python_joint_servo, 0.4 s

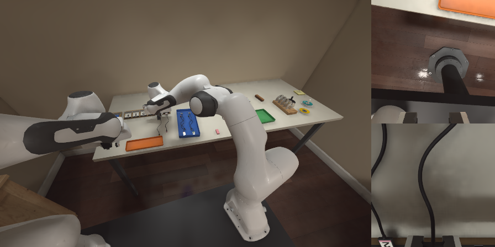R joints 14 53 15 74 -21 48 40, 766 -50 45, 15 -1 -99, 7 100 0, 17. L joints 3 -28 22 156 13 51 -160, 395 203 204, 0 0 -100, 9 -100 0, 30. Camera -84 -23 720, 70 -20 -68, -28 -96 0
right.servo_j([0.237, 0.930, 0.263, 1.294, -0.374, 0.833, 0.691])
right.gripper.move(0.017)
left.servo_j([0.061, -0.492, 0.385, 2.718, 0.229, 0.897, -2.795])
left.gripper.move(0.030)

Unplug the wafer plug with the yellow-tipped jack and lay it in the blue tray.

right.servo_j([0.216, 0.693, 0.302, 1.451, -0.325, 0.921, 0.692])
right.gripper.move(0.000)
left.servo_j([0.061, -0.492, 0.386, 2.719, 0.229, 0.896, -2.795])
